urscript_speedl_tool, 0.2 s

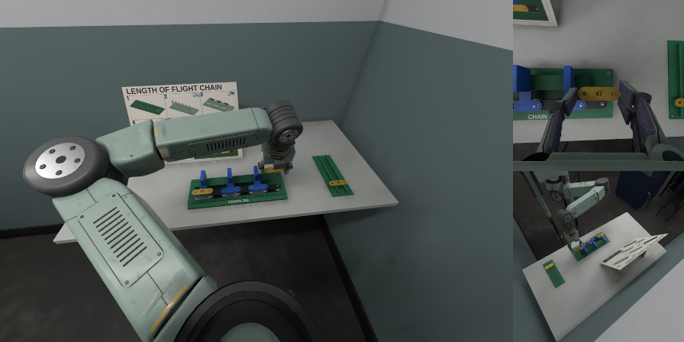R 59 432 445, 1 92 39, 99 -6 12, 66. Base. Camera 530, 0 71 71, 100 0 0

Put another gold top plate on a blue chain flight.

speedl(in_tool([-0.035, -0.228, -0.026, 0.12, 0.00, 0.01]), a=5)
rq_move(134)
set_base([0.000, 0.000, 0.00])
